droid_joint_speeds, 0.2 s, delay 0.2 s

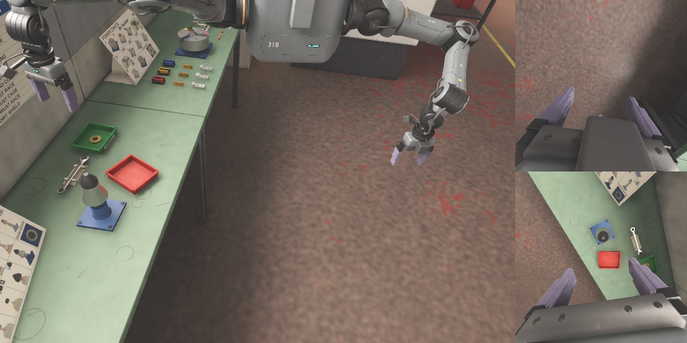R joints 119 23 93 84 77 28 8, 298 -700 1440, 0 0 -100, -46 -89 0, 94. L joints -10 82 -11 119 -75 -18 117, 298 444 1190, 0 0 -100, 0 -100 0, 94. Torso joints 771. Base. Camera 1147 -259 2043, -68 12 -72, 9 99 8

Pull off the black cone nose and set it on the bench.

[-0.01, 0.00, 0.00, 0.00, 0.00, 0.00, 0.00, 0.00, 0.01, -0.01, -0.01, -0.01, 0.00, -0.01, -0.01, 0.00, -0.021, 0.000, 0.000, 0.00]
